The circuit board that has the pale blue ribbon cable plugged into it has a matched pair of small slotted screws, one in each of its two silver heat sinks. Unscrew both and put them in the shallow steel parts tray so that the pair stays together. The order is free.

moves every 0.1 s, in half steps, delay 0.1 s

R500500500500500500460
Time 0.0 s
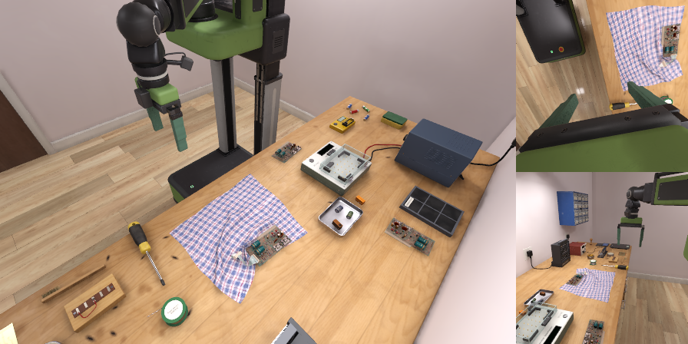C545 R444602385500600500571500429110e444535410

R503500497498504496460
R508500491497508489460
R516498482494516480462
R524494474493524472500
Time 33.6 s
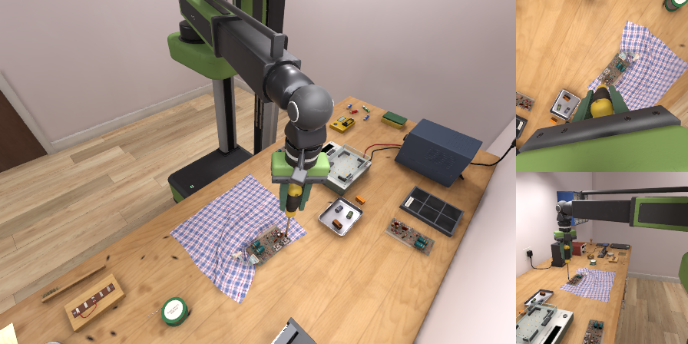C545 R523620344500600500400500506033e512553367

R499500501500632500500
R500500503500634500500
R500500500501634501500
R501500501501634501500
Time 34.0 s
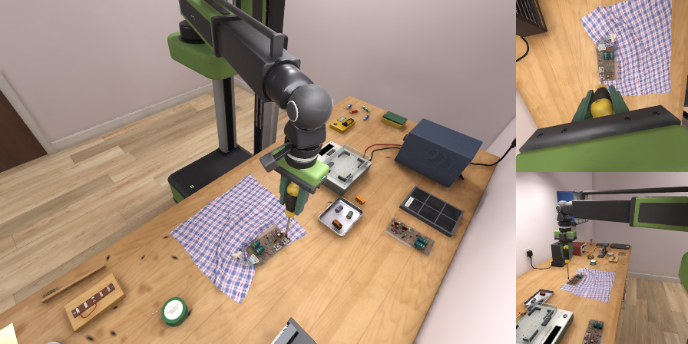C545 R523620344500600500434500575033e512553367

R500500503500634500500
R501500501500636500500
R500500500500636500500
R501500501500634500500
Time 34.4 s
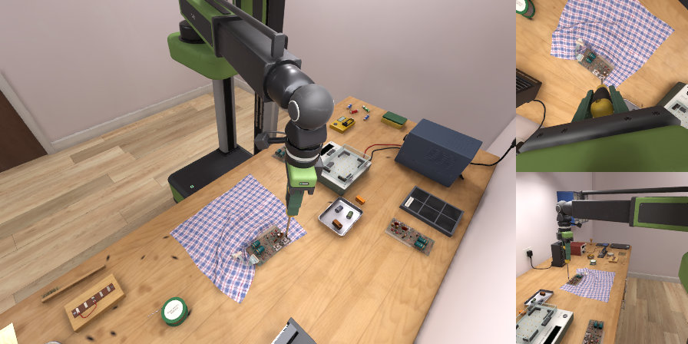C545 R523620345500600500508500600033e513553367

R500500500500634500500
R501500501500634500500
R501500499500636500500
R501500499500628500500
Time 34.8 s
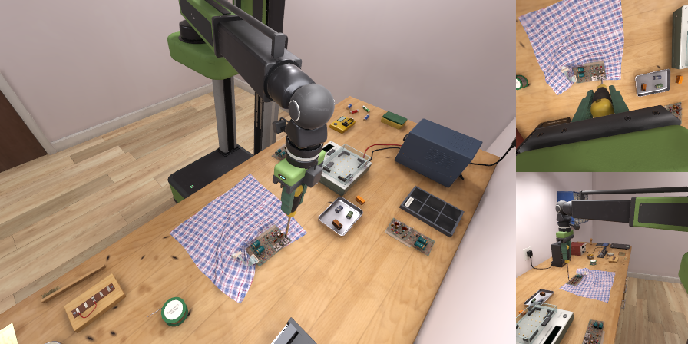C545 R523620345500600500577500563033e513553367

R501500499500590500500
hold
R499500501499516499500
hold
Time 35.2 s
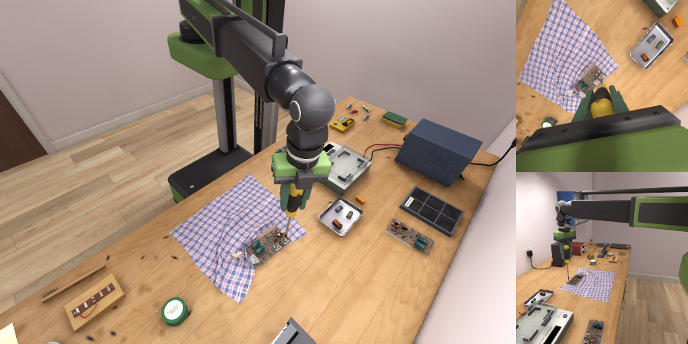C545 R523620344500600500600500510033e513553367

hold
R499500501
hold
hold
R500500503
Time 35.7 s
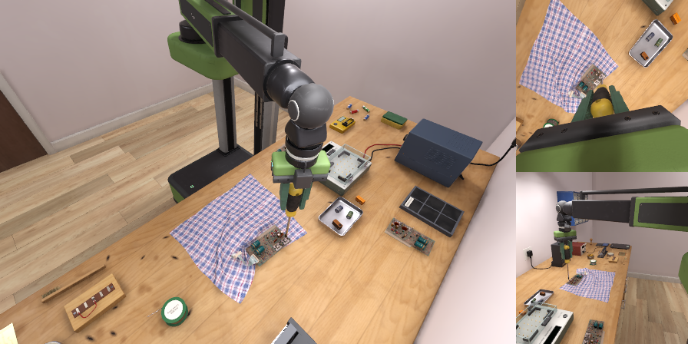C545 R523620345500600500600500508033e513553368

hold
hold
hold
hold
R499508499e501510496
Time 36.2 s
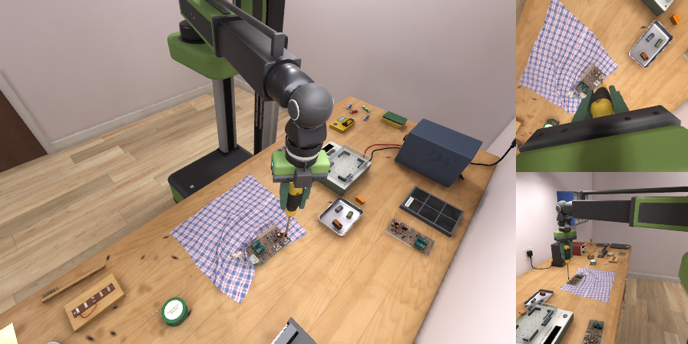C545 R523620345500600500600500508033e513553368

R499520499e501520496
R499528499e501528496
R500522500e501522496
hold
